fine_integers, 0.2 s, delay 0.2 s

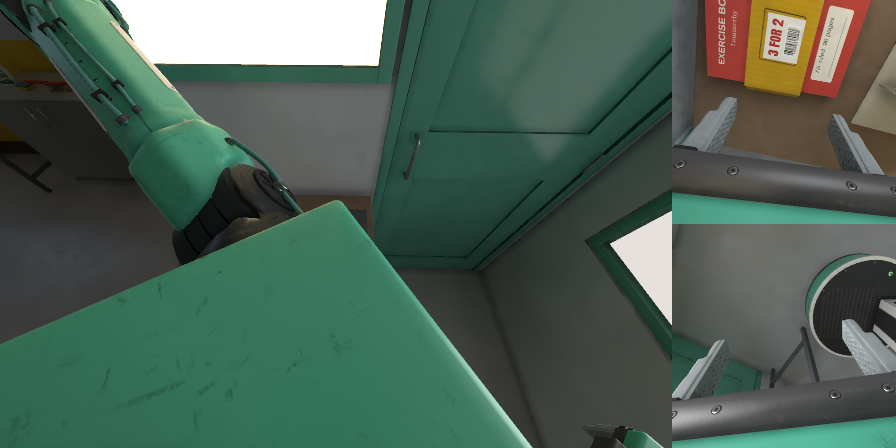R 430 -253 179, -1 0 -100, -98 -17 1, 110. L 38 767 148, 0 0 -100, -43 -90 0, 90. Base. Head 60 54. Camera 89 65 783, 29 50 -81, 87 -50 0
42991,-25290,17936,24017,-20159,-26,11000,3764,76712,14808,-30644,6899,52,8960,0,0,0,10502,9504

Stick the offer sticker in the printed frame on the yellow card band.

42980,-25291,17940,24021,-20164,-32,11000,4223,77234,14098,-31185,4716,-20,8960,1,-2,1,10497,9504
